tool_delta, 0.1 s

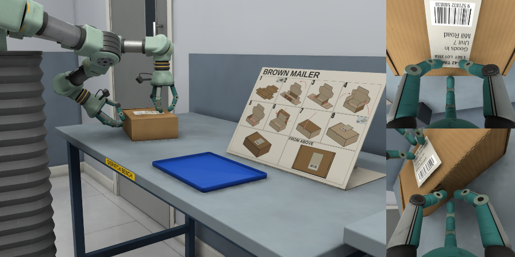R -282 276 1489, 75 62 24, -49 76 -43, 18, tips 0 -17 146, 14 8 147, -15 8 146. L -119 231 1541, 0 100 0, -74 0 68, 37, tips 0 27 146, 23 -13 146, -23 -14 146. Base. Camera 1125, 0 20 98, 100 0 0

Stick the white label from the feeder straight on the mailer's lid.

R500500501500500500501t500501500i500500499m500500500 L512508506500500500507t500504501i503494502m500500500 B500500500
